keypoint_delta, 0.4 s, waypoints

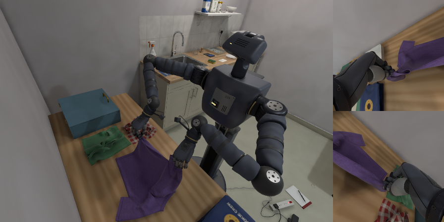R -96 718 651, 0 100 0, -76 0 -65, 0, tips 17 38 125, 22 52 126, 5 50 126, -13 47 122, -28 49 109. L 110 655 435, 0 100 0, 61 0 79, 0, tips 14 -48 124, 23 -53 127, 3 -48 125, -13 -47 122, -27 -49 109. Base. Camera 1690, 5 62 78, 100 -9 0

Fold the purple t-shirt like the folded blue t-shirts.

R517521520501501500501501500t505545473i496472486m499487492r500500500l500501500 L520523522500500500500500500t509459474i494530485m502511494r500500500l500499500 B500500500
